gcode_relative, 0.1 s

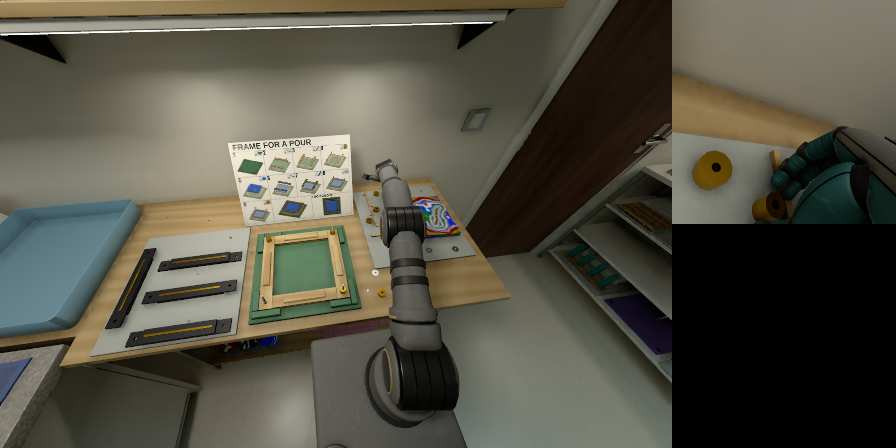R 688 -175 29, 0 0 -100, 70 -71 0, 29, tips 12 19 105, 18 60 105, 4 60 105. Base. Head -9 49. Camera 18 147 655, 65 -10 -75, -15 -99 0

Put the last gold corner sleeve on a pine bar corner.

G91 G1 X0.0 Y0.0 Z0.0 A0.0 B0.0 C0.0 S20.9
M100 (thumb) 0.0 2.0 0.0
M100 (index) 0.0 -2.0 0.0
M100 (middle) 0.0 -2.0 0.0
